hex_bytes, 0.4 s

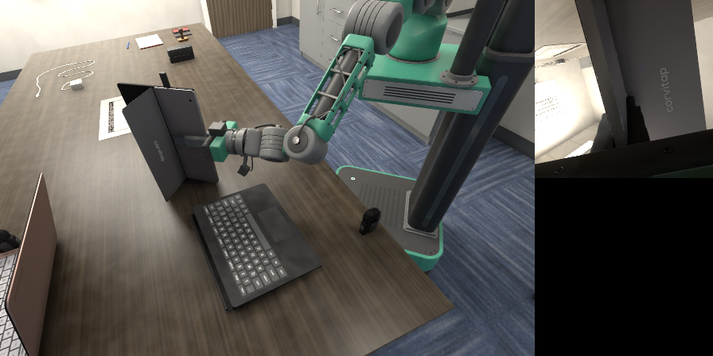R -256 420 603, -95 6 29, -29 0 -96, 8. Camera 570, -5 70 72, 100 7 0

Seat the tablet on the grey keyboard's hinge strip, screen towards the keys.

5CA92974C7C5A1F990FFF
